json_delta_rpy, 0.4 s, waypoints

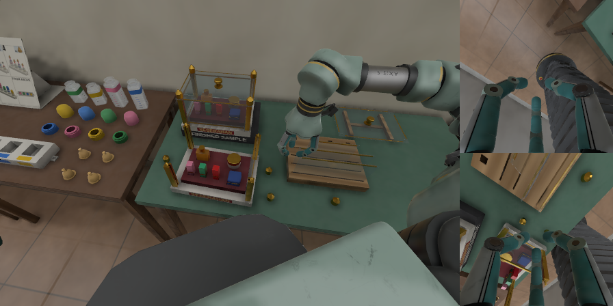R 377 -328 179, -1 1 -100, -91 42 1, 26, tips 0 -21 147, 18 10 147, -18 11 147. L 299 344 272, 0 0 -100, 67 -74 0, 34, tips 0 25 146, 21 -13 147, -22 -13 147. Base. Camera 93 -26 634, 58 -21 -79, -34 -94 0

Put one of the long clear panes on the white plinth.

{"right": {"position": {"x": -42.6, "y": -119.5, "z": -11.4}, "rotation": {"roll": -0.3, "pitch": -0.6, "yaw": 45.2}, "thumb": {"thumb_x": 0.0, "thumb_y": -0.2, "thumb_z": -0.4}, "index": {"index_x": 0.3, "index_y": 0.0, "index_z": 0.0}, "middle": {"middle_x": 0.0, "middle_y": 0.1, "middle_z": 0.1}}, "left": {"position": {"x": 0.1, "y": 0.2, "z": 0.0}, "thumb": {"thumb_x": 0.0, "thumb_y": 0.1, "thumb_z": 0.0}, "index": {"index_x": -0.1, "index_y": 0.0, "index_z": 0.0}, "middle": {"middle_x": 0.1, "middle_y": 0.0, "middle_z": 0.0}}, "base": {"forward": 0.1, "left": 0.2, "turn_left": 0.0}}
